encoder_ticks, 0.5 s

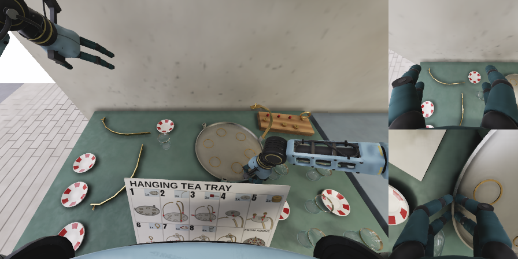R joints 84 64 -121 120 67 -61 32, 352 -252 20, 0 0 -100, 85 53 0, 2, tips 19 -8 130, 19 10 132, -19 8 130, -19 -9 132. L joints 76 62 -45 103 -113 90 -58, 578 330 410, 64 0 -77, 0 -100 0, 112, tips 19 66 131, 19 -66 131, -19 -66 131, -19 66 131. Torso joints 682. Base. Head 0 52. Camera 128 0 635, 61 0 -79, 0 -100 0
2998,2776,673,3417,2806,1357,2408,2,19,-8,130,19,10,132,-19,8,130,-19,-9,132,2915,2751,1533,3222,762,3072,1386,112,19,66,131,19,-66,131,-19,-66,131,-19,66,131,682,0,0,2048,2047,2641

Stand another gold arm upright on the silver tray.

2999,2776,673,3418,2806,1356,2406,20,19,-18,131,19,18,131,-19,18,131,-19,-19,132,2915,2751,1533,3221,762,3072,1386,112,19,66,131,19,-66,131,-19,-66,131,-19,66,131,682,0,0,2048,2048,2641
